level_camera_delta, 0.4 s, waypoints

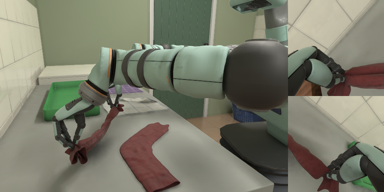R -113 239 718, -2 100 0, -100 -2 8, 0, tips 12 30 105, 18 41 105, 2 42 106. L -170 238 441, -3 100 0, 95 3 31, 0, tips 13 -31 104, 19 -42 105, 3 -39 104. Base. Camera 346, 0 28 96, 100 0 0

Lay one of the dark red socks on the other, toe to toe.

R560500520500488499500t504533483i497480489m502489494 L580500520500488499501t504470485i496522488m502508495 B500500500
